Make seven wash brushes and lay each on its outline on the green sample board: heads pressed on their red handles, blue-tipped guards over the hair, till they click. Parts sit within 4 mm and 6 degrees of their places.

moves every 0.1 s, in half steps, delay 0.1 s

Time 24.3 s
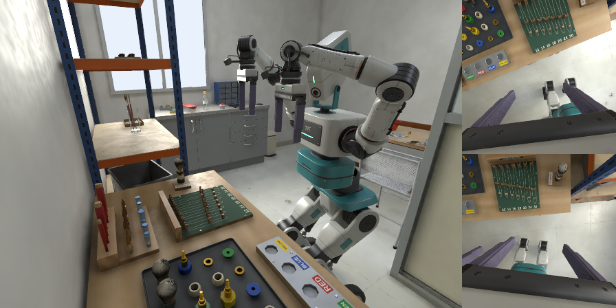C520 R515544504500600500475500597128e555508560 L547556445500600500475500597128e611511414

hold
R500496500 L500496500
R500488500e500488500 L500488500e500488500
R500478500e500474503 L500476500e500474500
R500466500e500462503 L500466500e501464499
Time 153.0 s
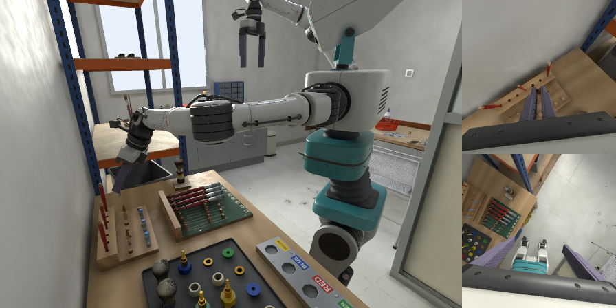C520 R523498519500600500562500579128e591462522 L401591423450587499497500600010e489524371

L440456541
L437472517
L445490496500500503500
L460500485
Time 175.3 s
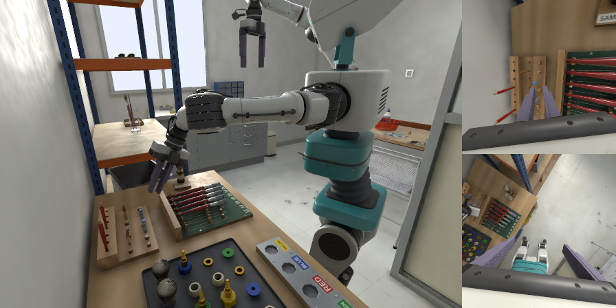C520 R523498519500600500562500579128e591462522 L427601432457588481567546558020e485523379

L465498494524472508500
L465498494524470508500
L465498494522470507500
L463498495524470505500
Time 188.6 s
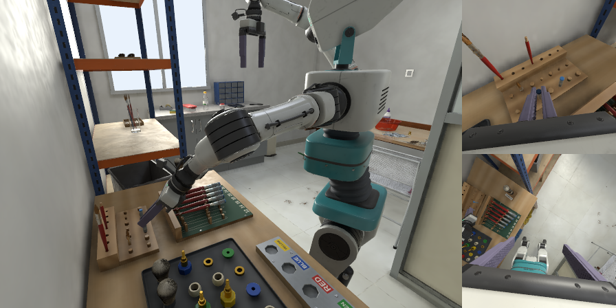C520 R522498519500600500562500579128e591462522 L424616410429571497495500600012e500529355

L500424500
L498416489499500501500
L494412476
L489416458500502503500
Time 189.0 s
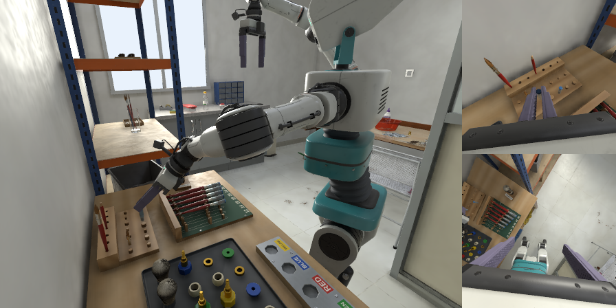C520 R523498519500600500562500579128e591462522 L424599408429571497496500600012e505527349

L487422447501502504500e553498460
L484426441500502506500e554504464
L483428440500502506500e551506470
L480434440498502504500e542506475
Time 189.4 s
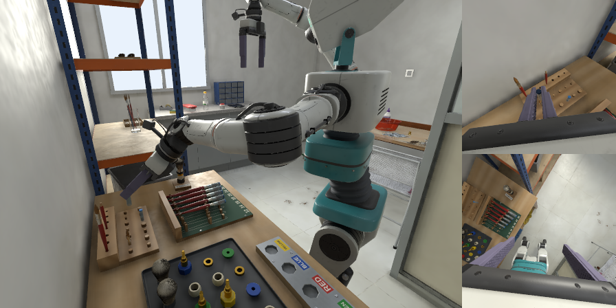C520 R523498519500600500562500579128e591463522 L421582396427568498497500600012e516526341

L477442442498502504500
L467458449
L457476455
L459492470
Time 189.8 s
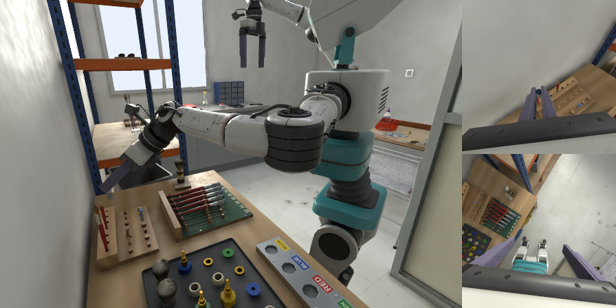C520 R523498519500600500562500579128e591462522 L415571384426567499499500600012e523527337

L468500483
L483502491500500503500
hold
hold
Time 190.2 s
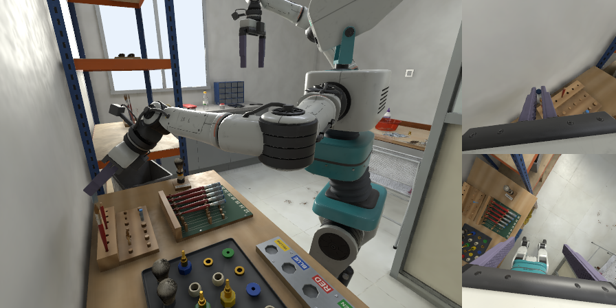C520 R523498519500600500562500579128e591462522 L409570381425566499499500600012e521526338

L500500500
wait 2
L500508500
L500516500501500499500
L500522500
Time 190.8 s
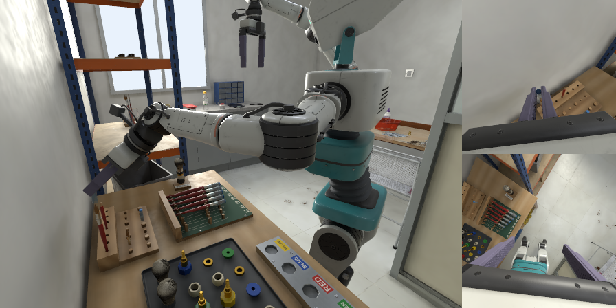C520 R523498519500600500562500579128e591462522 L409571381425566499499500600012e521526338

L500526500
L500526500
L500520500
L500514500
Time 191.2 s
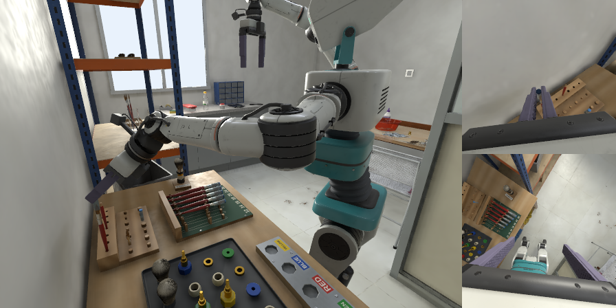C520 R523498519500600500562500579128e591462522 L409576381425566499499500600012e521526338

L500512500
L500508500
L500506500
L500508500
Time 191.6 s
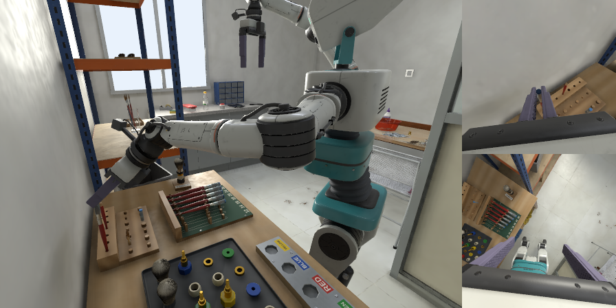C520 R523498519500600500562500579128e591462522 L409579381425566499499500600012e521526338

L500512500
hold
hold
hold
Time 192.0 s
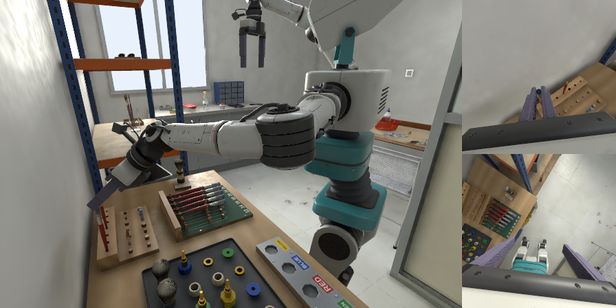C520 R523498519500600500562500579128e591462522 L409581380425566499499500600012e520526338

hold
L497506500499500496500
L496512501500500492500
L496514501500500492500
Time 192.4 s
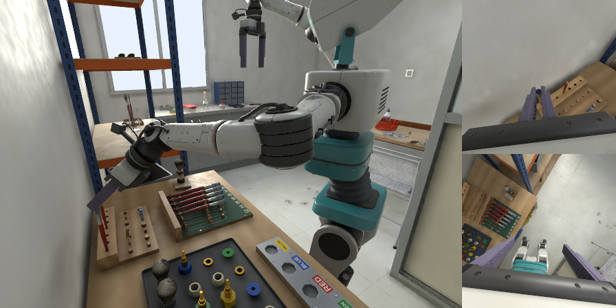C520 R523498519500600500562500579128e591462522 L409582381427568499499500600012e520526338

L499514499499500493500
L500516497500500494500
L502524496500500494500
L503526494
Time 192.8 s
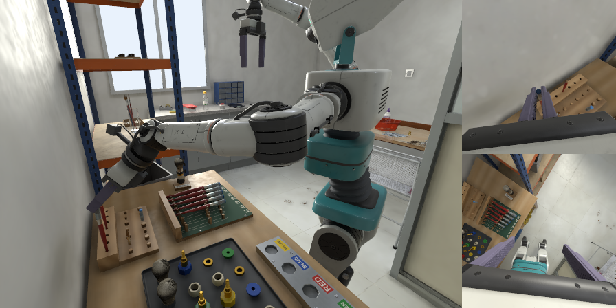C520 R523498519500600500562500579128e591462522 L408583381429571500499499600012e518525340

L503524494
hold
hold
L501508499499500496500
L500490500499502499500
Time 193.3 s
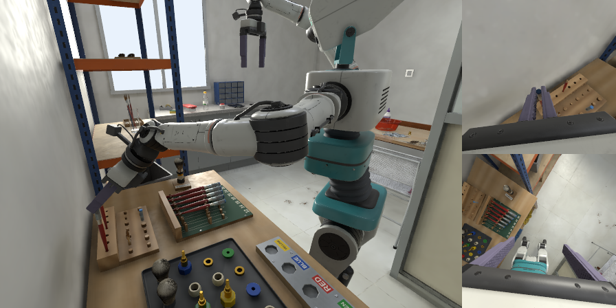C520 R523498519500600500562500579128e591462522 L408583381429570500499499600012e518525340

L499460501500512500500
L500430503500524500500e522506488
L504418502500534500500e523510487
L507418505500538500500
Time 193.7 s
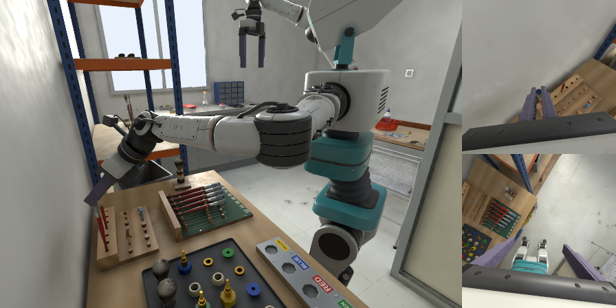C520 R523498519500600500562500579128e591462522 L408575381430571506509500600012e520526338

L517434509500538500500
L527452518499538501500
L538472533496538501500
L542490543489536499500
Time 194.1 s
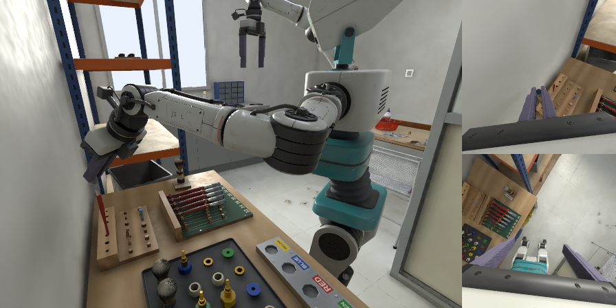C520 R523498519500600500562500579128e591462522 L412561383434571526536500593012e524527336

L539502551483532499500
L533506557477530499500
L531510561473528500500
L530514560473526500500
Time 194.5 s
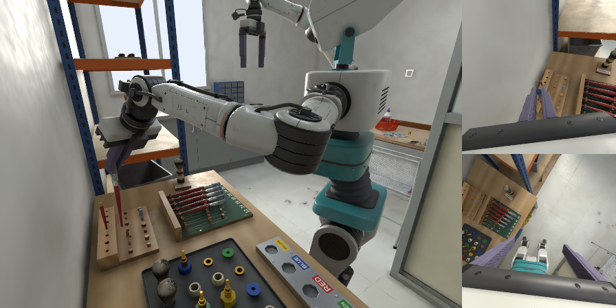C520 R523498519500600500562500579128e591462522 L420560394442575533559510580012e523527337

L530514560473526500500
L531518558472526499500
L533520557470526500500
L533520554472526501500
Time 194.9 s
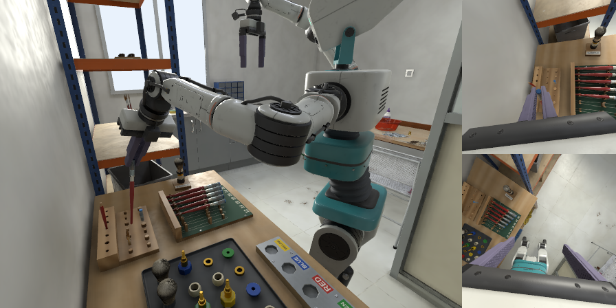C520 R523498519500600500562500579128e591462522 L427563407448581527573526563012e517525340

L534524553472524501500
L536526551472524499500
L539528549472526499500
L540530547472526501500
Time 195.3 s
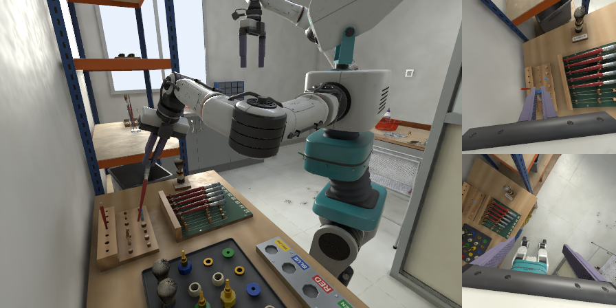C520 R523498519500600500562500579128e591462522 L435568419452586518583538541012e509524346

L542530543472526501500
L543532542470524500500
L543534539472524499500
Re499500499 L545536535472526499500e467496541
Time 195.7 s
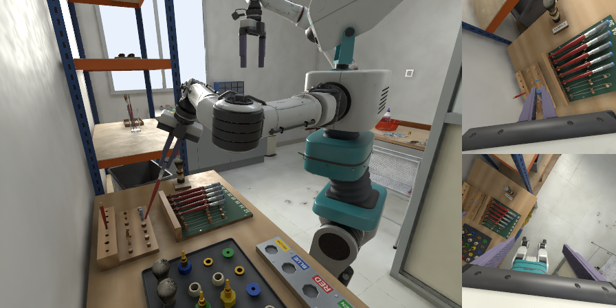C520 R523498519500600500562500579128e591462522 L444575429454588507588545515012e501524354

L547536531472526501500e468494542
L545534529472524501500
L547536525470524500500
L547538522470526500500
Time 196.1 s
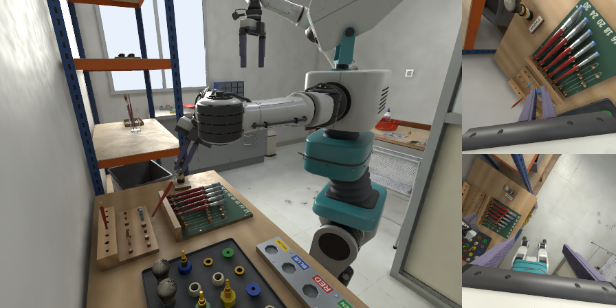C520 R523498519500600500562500579128e591462522 L454583436454588497588546488012e493523363

L547538519473526500500
L547538516473524500500
L546538512472524499500
L546536509470526500500
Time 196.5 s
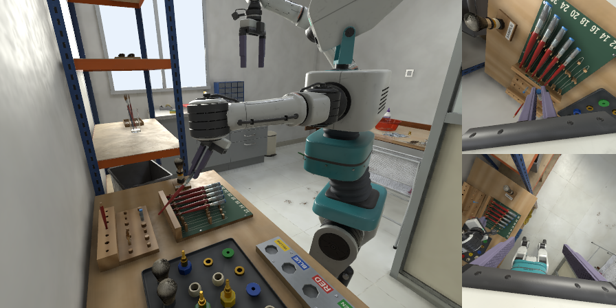C520 R523498519500600500562500579128e591462522 L464591440452586487583540461012e487525375

L545536505470526500500
L544536504472524501500
L545538499473524500500e487508563
L544536498472524499500e488494570
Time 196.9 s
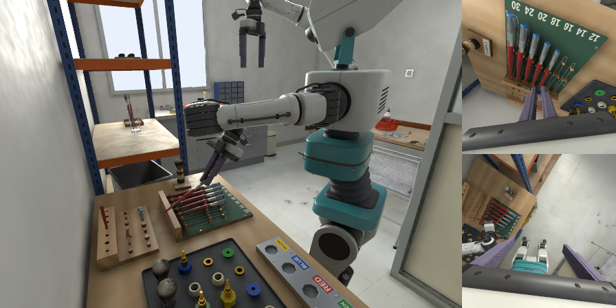C520 R523498519500600500562500579128e591462522 L474599442448582477573529438012e482529388

L544534495470524500500e489490577
L543536491472524501500e495500578
L540538488472524501500
L539540486472524499500e504522567
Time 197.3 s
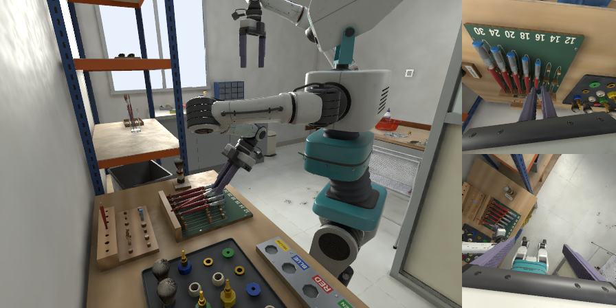C520 R523498519500600500562500579128e591462522 L484607441442576470559515421012e480529405

L530538489480518499500e507512561
L522530494489512499500e505508541
L511518498493506498500
L504506499
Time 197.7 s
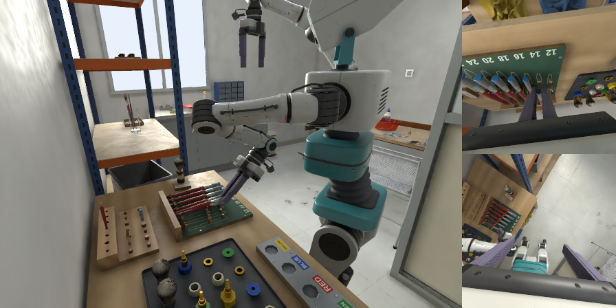C520 R523498519500600500562500579128e591462522 L490615438437571467547501412012e482532418

hold
hold
hold
L499510499
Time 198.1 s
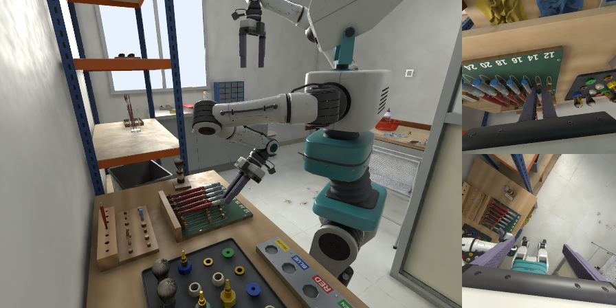C520 R523498519500600500562500579128e591462522 L491616438437571467547500411012e482533418

L497518497
L499522499
L500520500
L499516499
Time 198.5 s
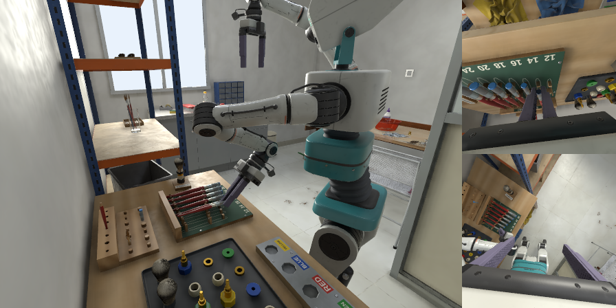C520 R523498519500600500562500579128e591462522 L490619438437571467547500412012e482535418

L499514499
L499512499
L497508500
hold
